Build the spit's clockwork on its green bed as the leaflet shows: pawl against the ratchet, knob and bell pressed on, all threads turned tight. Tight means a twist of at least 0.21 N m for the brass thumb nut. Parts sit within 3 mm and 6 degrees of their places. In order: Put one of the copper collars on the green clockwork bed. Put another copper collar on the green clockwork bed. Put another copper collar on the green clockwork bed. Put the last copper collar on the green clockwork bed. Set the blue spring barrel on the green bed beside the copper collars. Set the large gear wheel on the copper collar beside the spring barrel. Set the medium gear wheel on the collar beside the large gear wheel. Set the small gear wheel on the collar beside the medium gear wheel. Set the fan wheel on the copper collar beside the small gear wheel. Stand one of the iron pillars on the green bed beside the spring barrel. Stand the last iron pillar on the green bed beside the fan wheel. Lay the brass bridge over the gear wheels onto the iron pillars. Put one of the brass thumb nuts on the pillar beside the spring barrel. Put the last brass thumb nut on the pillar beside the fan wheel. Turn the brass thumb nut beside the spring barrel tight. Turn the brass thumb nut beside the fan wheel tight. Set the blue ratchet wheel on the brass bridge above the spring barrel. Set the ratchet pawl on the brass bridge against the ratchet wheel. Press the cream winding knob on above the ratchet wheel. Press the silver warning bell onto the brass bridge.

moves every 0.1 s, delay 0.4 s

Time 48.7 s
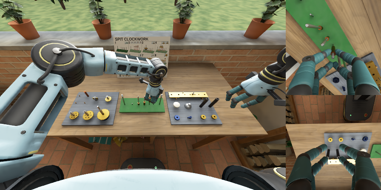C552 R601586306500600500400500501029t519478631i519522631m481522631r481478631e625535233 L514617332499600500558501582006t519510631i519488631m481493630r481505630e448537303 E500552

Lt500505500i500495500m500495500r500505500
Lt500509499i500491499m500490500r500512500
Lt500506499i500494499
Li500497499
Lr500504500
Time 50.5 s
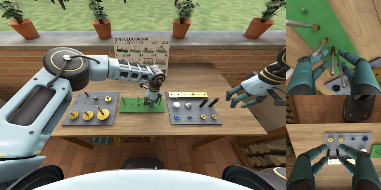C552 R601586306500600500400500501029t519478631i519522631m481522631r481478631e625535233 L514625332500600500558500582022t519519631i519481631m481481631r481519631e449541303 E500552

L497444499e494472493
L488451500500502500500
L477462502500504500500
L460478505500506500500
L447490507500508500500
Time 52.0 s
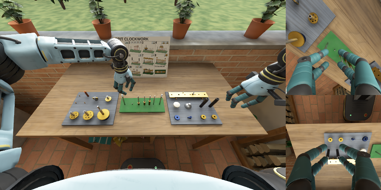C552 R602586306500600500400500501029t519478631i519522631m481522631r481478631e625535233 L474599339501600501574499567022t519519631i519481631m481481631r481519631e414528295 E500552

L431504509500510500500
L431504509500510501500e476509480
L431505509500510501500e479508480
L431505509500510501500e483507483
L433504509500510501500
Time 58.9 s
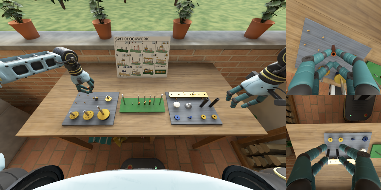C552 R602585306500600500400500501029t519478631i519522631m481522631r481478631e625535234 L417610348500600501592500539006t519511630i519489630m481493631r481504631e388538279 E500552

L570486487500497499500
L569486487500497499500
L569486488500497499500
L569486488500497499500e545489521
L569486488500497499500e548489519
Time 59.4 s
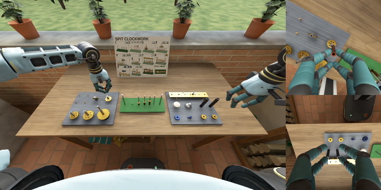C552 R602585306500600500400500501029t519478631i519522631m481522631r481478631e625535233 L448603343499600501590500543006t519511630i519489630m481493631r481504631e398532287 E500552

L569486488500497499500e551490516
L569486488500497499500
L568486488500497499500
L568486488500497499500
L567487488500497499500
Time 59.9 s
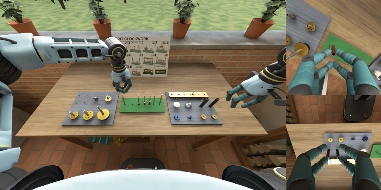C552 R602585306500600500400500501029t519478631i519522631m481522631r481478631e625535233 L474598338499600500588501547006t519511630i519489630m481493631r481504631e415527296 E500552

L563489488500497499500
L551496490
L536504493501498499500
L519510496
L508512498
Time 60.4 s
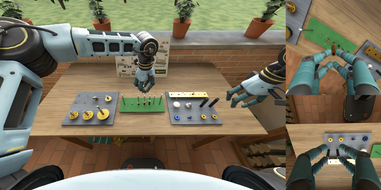C552 R601585306500600500400500501029t519478631i519522631m481522631r481478631e625535233 L505592333499600500586501551006t519511630i519489630m481493631r481504631e437525300 E500552

L501510499
L500506499
L499503499
hold
hold
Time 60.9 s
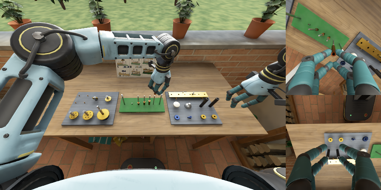C552 R601585306500600500400500501029t519478631i519522631m481522631r481478631e625535234 L520593331499600500584501553006t519511630i519489630m481493631r481504631e450528300 E500552

hold
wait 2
L498499499
hold
hold
L498499498
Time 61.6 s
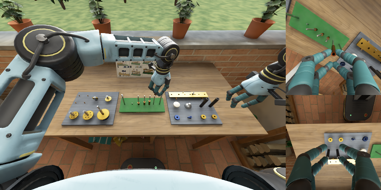C552 R601585306500600500400500501029t519478631i519522631m481522631r481478631e625535234 L520595331500600500584500554006t519511630i519489630m481493631r481504631e450529300 E500552

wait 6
L499500499
L499502499
L499505499
L499508499
L499510499
L499510499
L498507499
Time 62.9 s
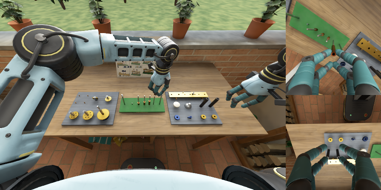C552 R601585306500600500400500501029t519478631i519522631m481522631r481478631e625535234 L520595331500600500584500554006t519511630i519489630m481493631r481504631e450528300 E500552

L498504499
hold
L499500499
hold
hold
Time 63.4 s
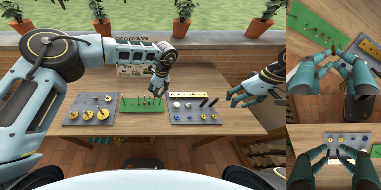C552 R601585306500600500400500501029t519478631i519522631m481522631r481478631e625535233 L520599331500600500584500554006t519511630i519489630m481493631r481504631e450530301 E500552

L499507499
L499516499
L499527499
L499535499
L498539499
L499538499e507515502
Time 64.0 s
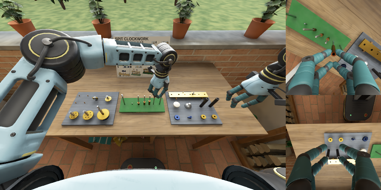C552 R601585306500600500400500501029t519478631i519522631m481522631r481478631e625535234 L520600331500600500584500554006t519511630i519489630m481493631r481504631e450531301 E500552

L498532499e506514502
L499525499t500494498i500509497m500510496r500490496
L499516498t500498499i500503499m500503498r500496498
L499508499t500501500i500499500m500499500r500501500
Lt500503500i500497500m500497500r500503500
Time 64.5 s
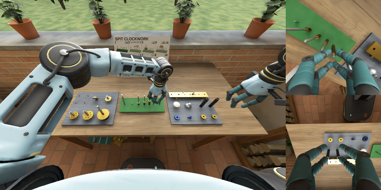C552 R601585306500600500400500501029t519478631i519522631m481522631r481478631e625535233 L520616331500600500584500554006t519511630i519489631m481493631r481504631e452537302 E500552

Lt500505500i500495500m500495500r500505500
Lt500509500i500491500m500490500r500513500
Lt500506501i500495500
Lt500502501
Lt500499500
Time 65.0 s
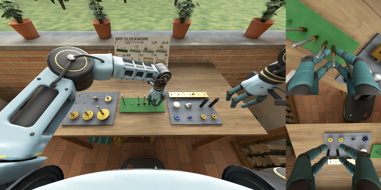C552 R601585306500600500400500501029t519478631i519522631m481522631r481478631e625535233 L520621331500600500584500554011t519513631i519486631m481491631r481506631e453540302 E500552

hold
L499500499
hold
L499501499
hold
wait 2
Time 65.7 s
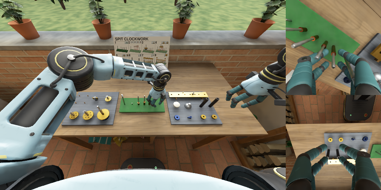C552 R601585306500600500400500501029t519478631i519522631m481522631r481478631e625535234 L520621331500600500584500554022t519519631i519481631m481481631r481519631e453540303 E500552

L499492498
L499484498t500502500i500499500m500498500r500502500
L499468499
L497455499
L489446496500501500500
L478444493500502500500
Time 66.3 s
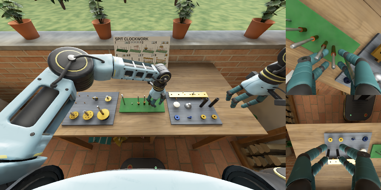C552 R601585306500600500400500501029t519478631i519522631m481522631r481478631e625535233 L520621331500600500584500554022t519519631i519481631m481481631r481519631e453540302 E500552

L462453489500503500500
L448465485499503500500
L437480483499504501500
L432492481499504501500e438487486
L430499480499505501500e438492482
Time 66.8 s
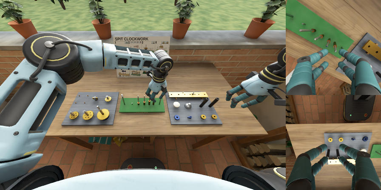C552 R601585306500600500400500501029t519478631i519522631m481522631r481478631e624535233 L517604330500600501585499553025t519521631i519480631m481479631r481521632e447531301 E500552

L430502480499505501500e438496478
L430503479499505501500e438501473
L430504479499505501500e439505469
L430504480499505501500e441509464
L431504480499504501500e443513460
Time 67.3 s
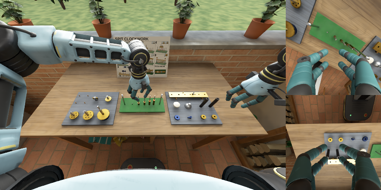C552 R601585306500600500400500501029t519478631i519522631m481522631r481478631e625535233 L496595325500600501587499549025t519521631i519480631m481479631r481521632e423523297 E500552

L432504480499504501500e445518455
L434504480499504501500e451521453
L445506483499504501500
L458507487
L474508492499502501500
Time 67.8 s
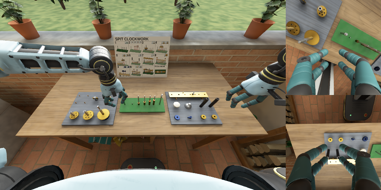C552 R602585306500600500400500501029t519478631i519522631m481522631r481478631e625535234 L465597317501600501591499542025t519521631i519480631m481479631r481521632e397525283 E500552

L487507496
L495506498
hold
hold
hold
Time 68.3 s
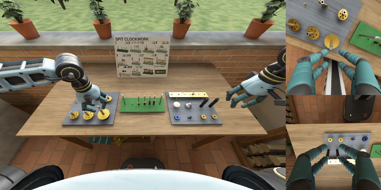C552 R602585307500600500400500501029t519478631i519522631m481522631r481478631e625536234 L445599311501600501592499538025t519521631i519480631m481479631r481521632e382533268 E500552

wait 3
L500500499
hold
hold
L500500499
hold
hold
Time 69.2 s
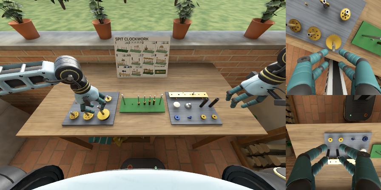C552 R602585306500600500400500501029t519478631i519522631m481522631r481478631e625536234 L443601311500600500593500537025t519521631i519480631m481479631r481521632e381534267 E500552

L501511499
L501524499
L501539499
L500547499e501519510
L499547498
L499540498
L499528499e502515506
L500517499e499512502
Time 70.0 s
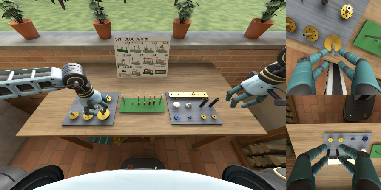C552 R602585307500600500400500501029t519478631i519522631m481522631r481478631e625536234 L443609311500600500593500537025t519521631i519480631m481479631r481521632e382536269 E500552

L500508499
hold
hold
Lt500496500i500505500m500506500r500494500
hold
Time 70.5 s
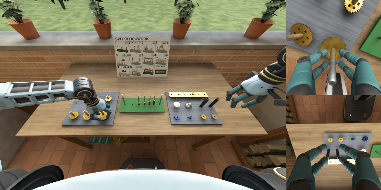C552 R602585306500600500400500501029t519478631i519522631m481522631r481478631e625535234 L443623311500600500593500537025t519521631i519480631m481479631r481521632e382542272 E500552

Lt500496500i500505500m500506500r500494500
Lt500496500i500505500m500506500r500494500
Lt500496500i500505500m500506500r500494500
Lt500496500i500505500m500506500r500494500
Lt500496501i500500499m500506500r500494500
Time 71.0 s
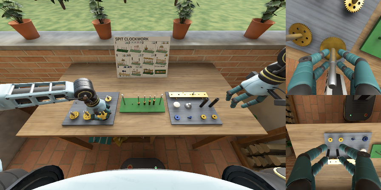C552 R602585306500600500400500501029t519478631i519522631m481522631r481478631e625536234 L443623311500600500593500537018t519517631i519483631m481484631r481516632e382543272 E500552

Lt500496500i500499499m500506499r500494499
Lt500498499i500505498m500503498r500496498
Lt500495497i500514495m500509495r500491495
Lt500491495i500521492m500515492r500485492
Lt500489495i500522491m500517491r500483491
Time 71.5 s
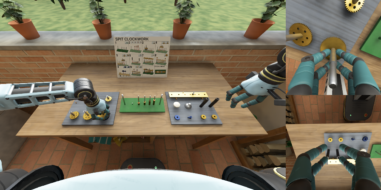C552 R602585306500600500400500501029t519478631i519522631m481522631r481478631e625536234 L443623311500600500593500537011t519512632i519486631m481492631r481508632e382543272 E500552

hold
Lt500488495i500520491
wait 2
L500493499
L501485500
L505469502
L511456505
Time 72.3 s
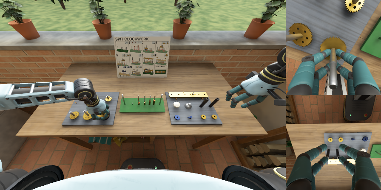C552 R602585306500600500400500501029t519478631i519522631m481522631r481478631e625536234 L443623311500600500593500538007t519511630i519488631m481494630r481505630e382543272 E500552

L520445509500499500500
L528442513
L536445517500499500500e527471526
L542451520500499500500
L548458522500498500500
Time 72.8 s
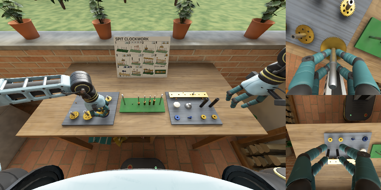C552 R602585306500600500400500501029t519478631i519522631m481522631r481478631e625535234 L446613312500600500593500538007t519511631i519488631m481494630r481505630e382541272 E500552

L552464523
L554468524
L553471524501499499500
L548477522501498499500
L541486519
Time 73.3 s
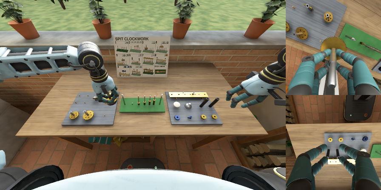C552 R602585306500600500400500501029t519478631i519522631m481522631r481478631e625535234 L462592320499600500592501540007t519511631i519488631m481494630r481505630e393530282 E500552

L528507513e529500514
L516528507e517508511
L506548503e508516510
L500558501
L498560499
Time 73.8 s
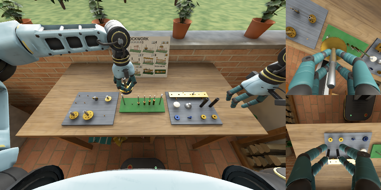C552 R602585306500600500400500501029t519478631i519522631m481522631r481478631e625535233 L482583329499600499591501541007t519511631i519488631m481494630r481505630e412525293 E500552

L498555499
L498544498
L498534498
L498521498
L498512499
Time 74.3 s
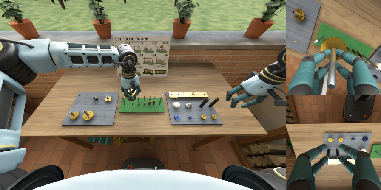C552 R601585306500600500400500501029t519478631i519522631m481522631r481478631e625535233 L485601331500600499591501542007t519511631i519488631m481494630r481505630e418531298 E500552

L498505499
hold
hold
hold
hold
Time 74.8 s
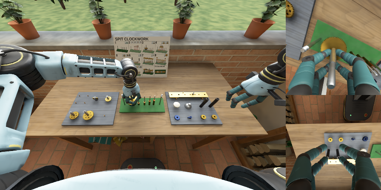C552 R602585306500600500400500501029t519478631i519522631m481522631r481478631e625535233 L485615330500600500591500541007t519511631i519488631m481494630r481505630e418537300 E500552

hold
hold
L498498499
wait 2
L499498498
hold
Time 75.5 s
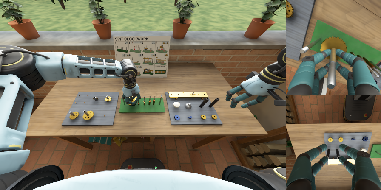C552 R602586306500600500400500501029t519478631i519522631m481522631r481478631e625535233 L485616331500600500591500542007t519511631i519488631m481494630r481505630e418538300 E500552

hold
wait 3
L499499499
L498500499
L498503499
L498507498
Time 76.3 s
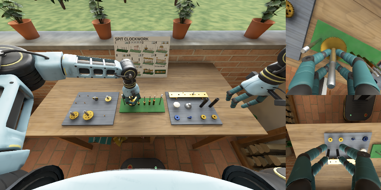C552 R602586306500600500400500501029t519478631i519522631m481522631r481478631e625535233 L485616330500600500591500542007t519511631i519488631m481494630r481505630e418538300 E500552

L499508498
L499508498
L499505499
L499503499
hold
hold
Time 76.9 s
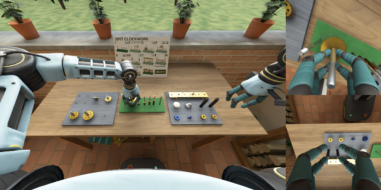C552 R602586306500600500400500501029t519478631i519522631m481522631r481478631e625535233 L484618330500600500591500541007t519511631i519488631m481494630r481505630e418539300 E500552

hold
L499500499
L499502499
L499504499
L499505499t500491496i500515493m500512494r500488494
Lt500497499i500505498m500504498r500496498
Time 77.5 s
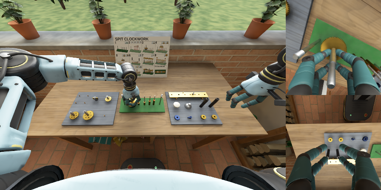C552 R602586306500600500400500501029t519478631i519522631m481522631r481478631e625535233 L484620330500600500591500542007t519511631i519488631m481494630r481505630e418539300 E500552

L499502499t500501500i500499500m500499500r500501500
Lt500503500i500497500m500497500r500503500
Lt500505500i500495500m500495500r500505500
Lt500509499i500491499m500488500r500512500
Lt500507500i500494500m500489501
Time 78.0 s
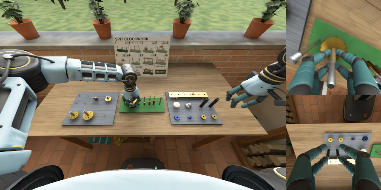C552 R602586306500600500400500501029t519478631i519522631m481522631r481478631e625535233 L484622330500600500591500541008t519512631i519488631m481494630r481506630e419540300 E500552

Lt500503500m500491501r500509501
hold
hold
hold
L499500499r500501500
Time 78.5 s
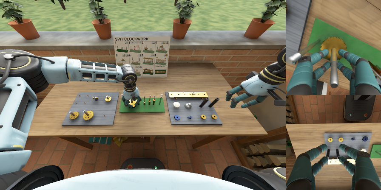C552 R602586306500600500400500501029t519478631i519522631m481522631r481478631e625535233 L484622330500600500591500541024t519521630i519480631m481484630r481515630e419541301 E500552

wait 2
L499494499
L499486499
L499471499
L499457499e496479494
L499446499e497475493
L499441499i500502500m500501500r500499500e497474492
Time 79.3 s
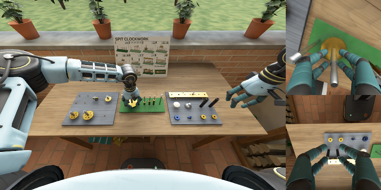C552 R602586306500600500400500501029t519478631i519522631m481522631r481478631e625535233 L484621330500600500591500542025t519521631i519479631m481480631r481520631e418540300 E500552

L496442498t500497499i500507498m500506498r500493498e495477491
L490447496t500500501i500501500m500501500r500499500e491479489
L477463492t500496499i500508498m500507498r500493498
L463479488t500500501i500498501m500498501r500502501
L451497484499501500500
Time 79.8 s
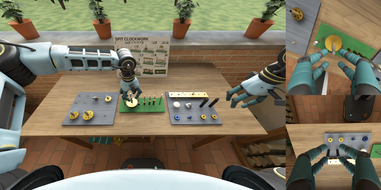C552 R602585306500600500400500501029t519478631i519522631m481522631r481478631e625535233 L484602331500600501591499541024t519521631i519480631m481480631r481520631e416532298 E500552

L442509481i500496501
L438516480
L437519479500501501500
L437520478500502501500
L437520478e458519455
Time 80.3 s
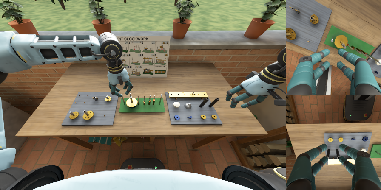C552 R601585306500600500400500501029t519478631i519522631m481522631r481478631e625535234 L472591327501600501591499541020t519519631i519482631m481482631r481518631e406527291 E500552

L436520478
L437520479499501501500
L438520479
L442520480499501501500
L452522483
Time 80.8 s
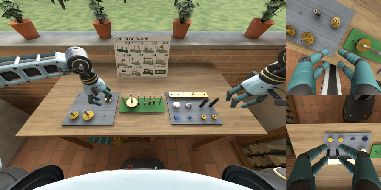C552 R602585306500600500400500501029t519478631i519522631m481522631r481478631e625535234 L446599319501600501592499539022t519519631i519481631m481481631r481519631e386535276 E500552

L464523487499501501500
L479522492
L490519496
L496513498
L499508499
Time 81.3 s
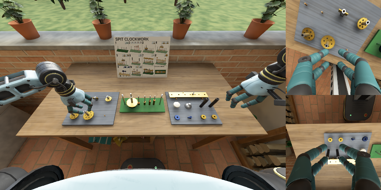C552 R602585307500600500400500501029t519478631i519522631m481522631r481478631e625536234 L425606313501600501592499538022t519519631i519481631m481481631r481519631e374545255 E500552

hold
hold
hold
hold
hold
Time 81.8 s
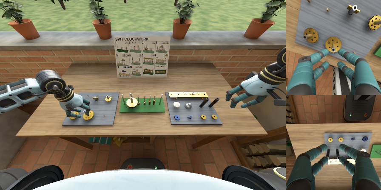C552 R602586307500600500400500501029t519478631i519522631m481522631r481478631e625536234 L419613311500600500593500538022t519519631i519481631m481481631r481519631e373548251 E500552

L500500499
hold
hold
hold
hold
L500500499
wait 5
L500504499
L500509499
L500514499
L500515499
L500512499
L500508499
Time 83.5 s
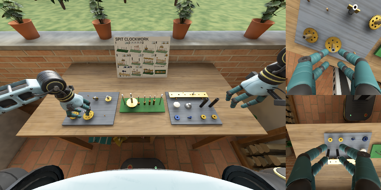C552 R602586307500600500400500501029t519478631i519522631m481522631r481478631e625536234 L420614311500600500593500538022t519519631i519481631m481481631r481519631e373548251 E500552

hold
hold
hold
Lt500494500i500506500m500505500r500495500
hold
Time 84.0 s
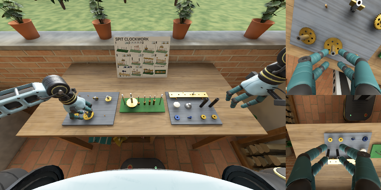C552 R602586307500600500400500501029t519478631i519522631m481522631r481478631e625536234 L420619311500600500593500538022t519519631i519481631m481481631r481519631e373549252 E500552

Lt500494500m500505500r500495500
Lt500494500i500506500m500505500r500495500
Lt500494500i500506500m500505500r500495500
Lt500496500i500501500m500505500r500495500
Lt500500499m500505500r500495500
Lm500505500r500495500
